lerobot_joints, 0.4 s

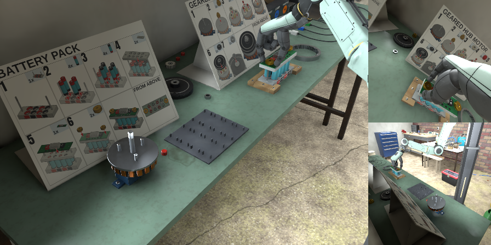R joints -20 13 96 22 -80 -36, 562 277 100, 0 0 -100, 52 85 0, 18, tips 20 31 149, 20 82 150, 8 53 89, -13 49 79. Torso joints 745. Base. Camera -537 393 642, 79 12 -60, 14 -99 -1
{"j1.pos": -20.3, "j2.pos": 13.2, "j3.pos": 96.2, "j4.pos": 22.5, "j5.pos": -79.5, "j6.pos": -36.4, "grip.pos": 15, "thumb_x.pos": 19.6, "thumb_y.pos": 30.8, "thumb_z.pos": 148.8, "index_x.pos": 20.3, "index_y.pos": 81.9, "index_z.pos": 150.5, "middle_x.pos": 7.8, "middle_y.pos": 53.4, "middle_z.pos": 89.1, "ring_x.pos": -13.2, "ring_y.pos": 48.7, "ring_z.pos": 79.2, "t1.pos": 744.6, "forward.pos": 0.0, "left.pos": 0.0, "turn_left.pos": 0.0}

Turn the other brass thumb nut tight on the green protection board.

{"j1.pos": -19.7, "j2.pos": 14.5, "j3.pos": 97.0, "j4.pos": 24.4, "j5.pos": -83.1, "j6.pos": -39.3, "grip.pos": 16, "thumb_x.pos": 20.1, "thumb_y.pos": 31.0, "thumb_z.pos": 148.8, "index_x.pos": 20.3, "index_y.pos": 81.6, "index_z.pos": 150.5, "middle_x.pos": 7.6, "middle_y.pos": 53.1, "middle_z.pos": 89.3, "ring_x.pos": -13.2, "ring_y.pos": 47.9, "ring_z.pos": 79.9, "t1.pos": 744.5, "forward.pos": 0.0, "left.pos": 0.0, "turn_left.pos": 0.0}
